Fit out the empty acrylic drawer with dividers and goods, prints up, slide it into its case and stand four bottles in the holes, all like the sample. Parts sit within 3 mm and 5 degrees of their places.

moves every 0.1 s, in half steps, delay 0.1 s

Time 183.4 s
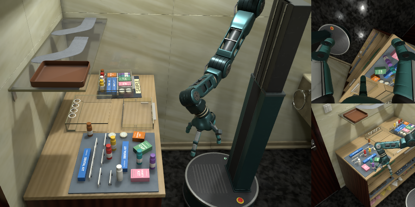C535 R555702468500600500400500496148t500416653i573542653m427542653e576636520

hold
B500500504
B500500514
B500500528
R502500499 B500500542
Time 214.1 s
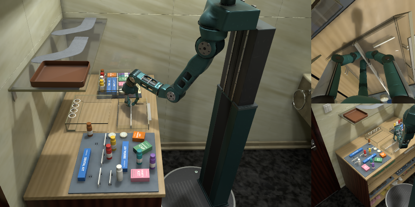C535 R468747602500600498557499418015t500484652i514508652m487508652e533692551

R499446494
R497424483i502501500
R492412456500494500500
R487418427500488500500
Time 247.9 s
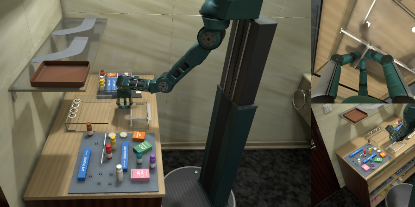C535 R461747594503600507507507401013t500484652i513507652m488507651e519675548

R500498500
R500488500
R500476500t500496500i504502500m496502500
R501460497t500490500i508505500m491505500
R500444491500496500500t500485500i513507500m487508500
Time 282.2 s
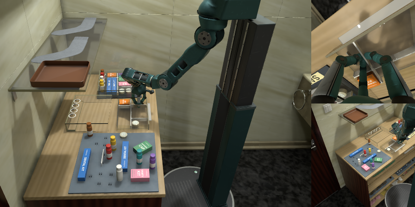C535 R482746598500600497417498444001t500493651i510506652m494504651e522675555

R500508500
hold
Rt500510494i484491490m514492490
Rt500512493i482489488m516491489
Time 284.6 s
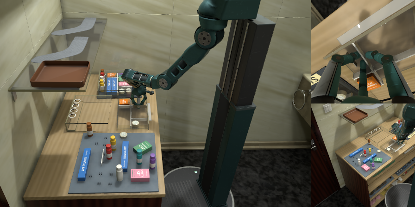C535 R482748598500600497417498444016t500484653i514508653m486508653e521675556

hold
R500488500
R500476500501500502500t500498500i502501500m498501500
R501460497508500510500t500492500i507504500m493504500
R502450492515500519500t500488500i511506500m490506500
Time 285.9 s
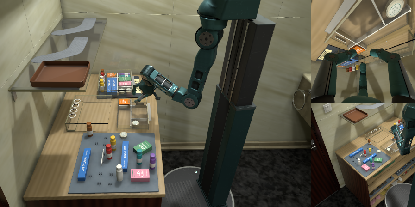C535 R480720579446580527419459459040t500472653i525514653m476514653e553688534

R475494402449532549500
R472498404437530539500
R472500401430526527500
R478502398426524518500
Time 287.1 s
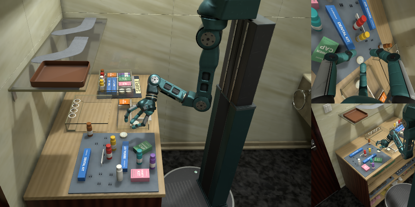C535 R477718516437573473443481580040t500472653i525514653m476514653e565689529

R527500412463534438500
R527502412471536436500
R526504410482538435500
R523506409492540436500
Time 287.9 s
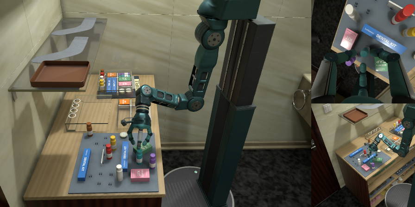C535 R488721481494596474500526597040t500472653i525514653m476514653e554689529

R501510490502506492500
hold
hold
hold
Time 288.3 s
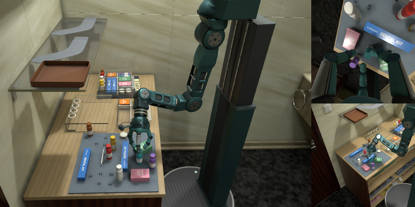C535 R488723479499597476505524597040t500472653i525514653m476514653e551688527

R500514500
R502528499
R502534499
R502530499
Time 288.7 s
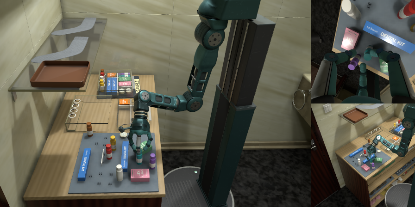C535 R488727479499597476505524597040t500472653i525514653m476514653e552688528

R500524500
R500518500
hold
hold
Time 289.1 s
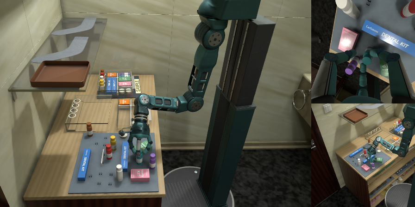C535 R488732478499597476505524597040t500472653i525514653m476514653e553689528

hold
R501500502t500505500i495497500m505497500
hold
Rt500505500i495497500m505497500
Rt500505500i495497500m504497500
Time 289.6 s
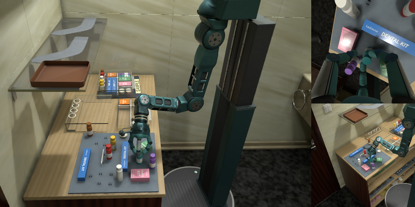C535 R488732479499597476505524597031t500476653i521512653m480512653e553689528

Rt500504499i495497498m505497498
Rt500506498i491495496m509495496
Rt500504497i492495495
Rt500503498
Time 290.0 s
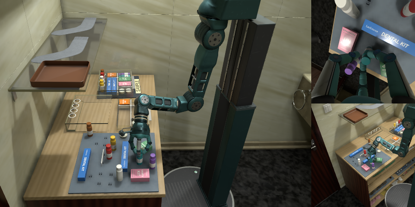C535 R488732479499597476505524597023t500482651i518510652m482511653e553689528

hold
Ri493496497
hold
R500494500
R500482500
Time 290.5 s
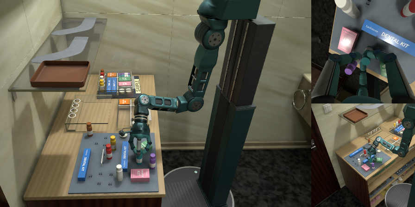C535 R488732479499597476505524597022t500484650i518510652m482511653e553689528

R499462507
R499440523
R499434556500504500500
R499442590502512499500
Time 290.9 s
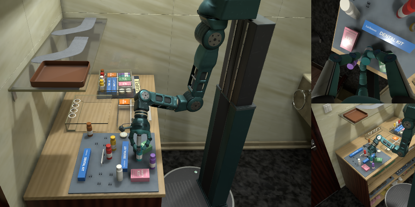C535 R488724481498597476505524597022t500484650i518510652m482511653e552688528

R500460616503522498500
R500476628505532497500
R500488632505540497500
R499496633505548497500
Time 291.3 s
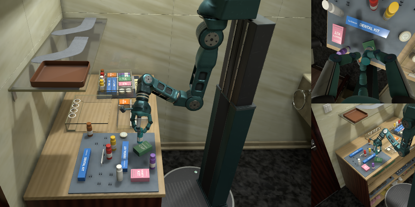C535 R488715503496597478519523595022t500484650i518510652m482510653e554689530

R500500632505552497500
R500502632505554497500
R500502632506556499500
R499502633504558500500
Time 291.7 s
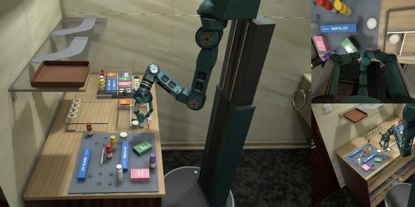C535 R487714530490598482552520583022t500484650i518510652m482510653e558689532

R499500633503558501500
R499500633503558501500
R499502633504556503500
R499504633502554503500
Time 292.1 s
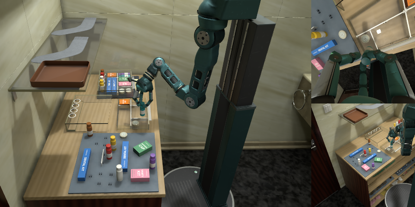C535 R487714558484598489581520555022t500484650i518510652m482510653e556689535

R500504635500550504500
R499506633500546504500
R499514622500540504500
R499520601500532504500
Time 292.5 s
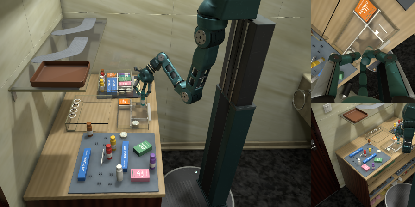C535 R487715586478597495595522523022t500484650i518510652m482510653e552687543

R498522570501520502500
R500522537501512502500
R500518512
hold
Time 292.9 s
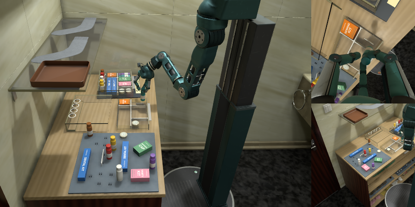C535 R486719601476597498597524507022t500484650i518510652m482510653e550686549

hold
R500500500
hold
R498512501
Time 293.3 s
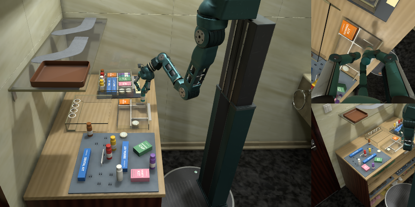C535 R486720602475597498597525506022t500484650i518510652m482510653e550686549

R499532503
R498544501501498497500
R500544500
R497532499500500500500
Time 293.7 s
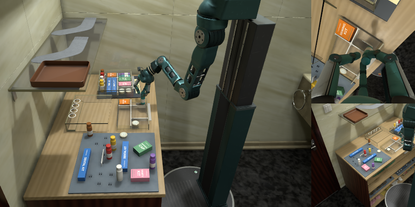C535 R486727602476597498597524507022t500484650i518510652m482510653e550686549

R496522500
R487510501
R474502498
R464502497
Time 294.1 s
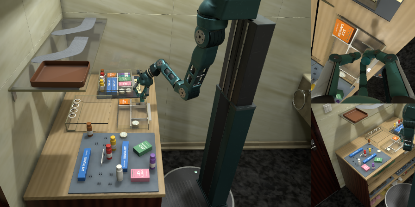C535 R484731602476597498597524507022t500484650i518511652m482510652e550686548

R462506498
R462512498
R467518498
R473524497
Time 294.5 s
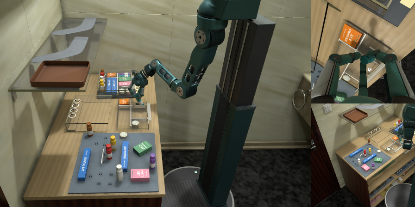C535 R476732601476597498597524507022t500484650i518510652m482510652e546685551

R480530497
R486528499
R493526499
R496524500
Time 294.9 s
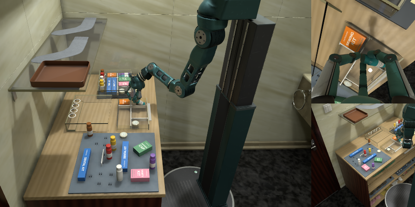C535 R472738601476597498597524507022t500484650i518511652m482510652e544685552

R497522499
R497514499
hold
hold
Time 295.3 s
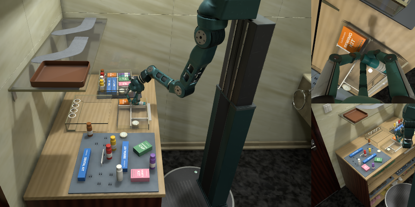C535 R472742601476597498597524507022t500484650i518511652m482510652e544684552

R500500500
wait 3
Rt500499501i493496497m506496497
Rt500495502i498499499m502499499
Rt500491502i503502500m497502500
Rt500491502i505503500m495503500
Rm495503500
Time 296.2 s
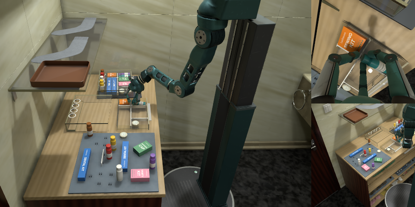C535 R472742601476597498597524507027t500479651i519511652m481511652e544684552

hold
Rm499501500
hold
hold
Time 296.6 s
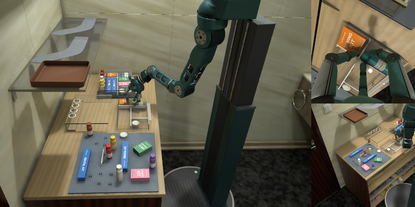C535 R472742601476597498597524507037t500474653i523513652m477513652e544684552

R502490499
R501476497t500497500i502501500m497501500
R499456487502498499500t500491500i507504500m493504500
R499444469502494499500t500490500i509505500m491505500
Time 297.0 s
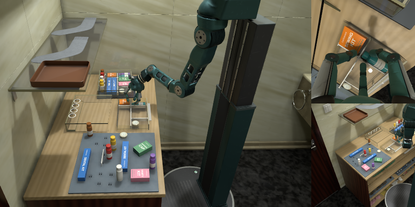C535 R472739601476597498597524507038t500473653i524514652m476514652e544684552

R498456430503486496500
R495478395504480495500
R495494375506474494500
R494498373506472494500
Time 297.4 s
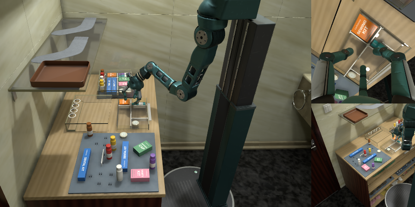C535 R471731588478598499596522516058t500463653i532519652m468519652e547687545

R494500373505470493500
R495500375505468493500
R493500376505464493500
R493500376504464491500
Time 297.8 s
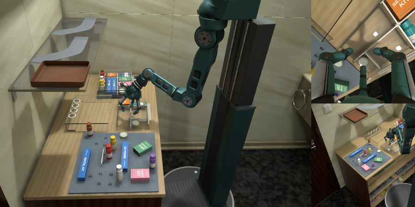C535 R470731561483599500591515537058t500463653i533519652m467519652e552688535

R495500375504464491500
R495500375502464492500
R494500373502464492500
R492500374502464492500
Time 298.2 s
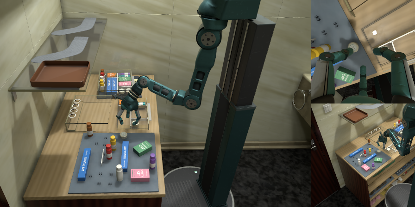C535 R470731535490599500579508560058t500463653i533519652m467519652e553689532

R493500376501466493500
R493498376501466493500
R494500373501468493500
R494502378499472494500
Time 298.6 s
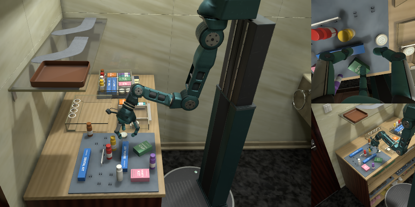C535 R469731508495600501562502579058t500463653i533519652m467519652e546688529

R494510398497480495500
R495518425498486497500
R497522458499490498500
R499520482497494499500
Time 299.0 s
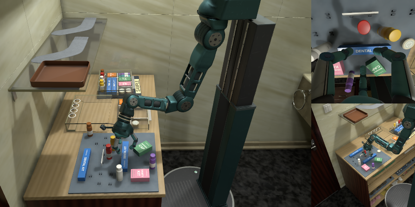C535 R468733487499600501548499588058t500463653i533519652m467519652e539686523

R500512496497498499500
hold
hold
hold
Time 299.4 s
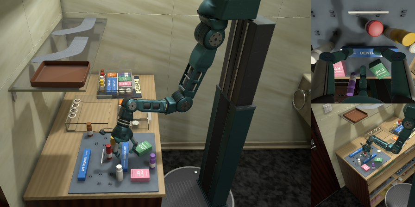C535 R468736484500600500546500589058t500463653i533519652m467519652e538685522

R500518500
R499534498
R502542499
R500540500
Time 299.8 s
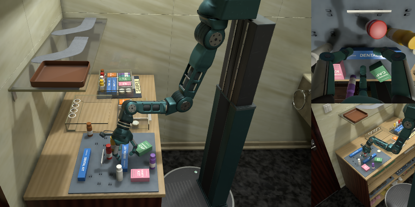C535 R468740484500600500546500589058t500463653i533519652m467519652e538685522

R500532500
R500522500
R500510500
hold
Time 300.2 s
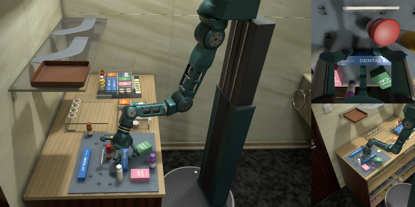C535 R468746484500600500546500589058t500463653i533519652m467519652e538685522

hold
Rt500506500i496497500m505497500
Rt500512500i491495500m509495500
Ri490494500m510494500
Rt500506500i496498500m504498500
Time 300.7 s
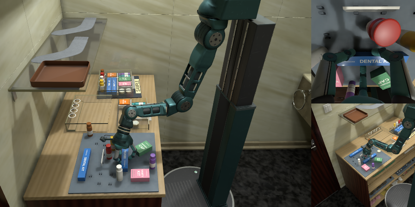C535 R468746484500600500546500589045t500471653i527516652m473516653e538685522

Rt500500499i496497500m499500499
Rt500504498i496498498m506497498
Rt500507497i493496497m510494496
Rt500507498
Rm510494497
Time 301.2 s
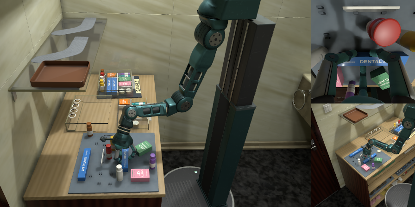C535 R468746484500600500546500589040t500474652i524514652m473516653e538685522

Rm509495498
Rt500504499i495498499
Ri496498499m509495497
hold
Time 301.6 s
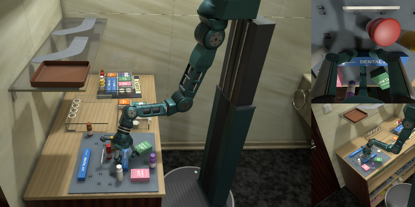C535 R468746484500600500546500589039t500475652i523513652m473516653e538685522

R500494500
R500484500i495499499
R499464507i495499499
R500442521i495499499m509494497
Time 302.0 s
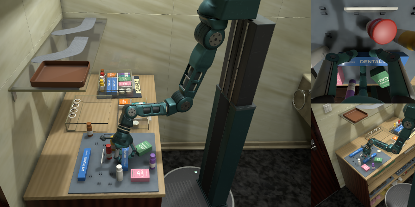C535 R468744484500600500546500589039t500475652i523513652m473516653e538685522

R498434549i495499498
R496440587i495499498
R493456616i495500498
R494474629i495500499
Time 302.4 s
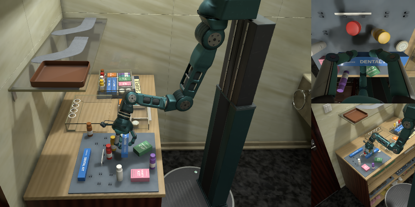C535 R467731497499600500546500589039t500475652i523513652m473516653e539686525

R495488631i495500499m509494497
R493496632502498499500i495500499m509494497
R493498632i495500499m509494497
R493500632502498499500i495500499m509494497
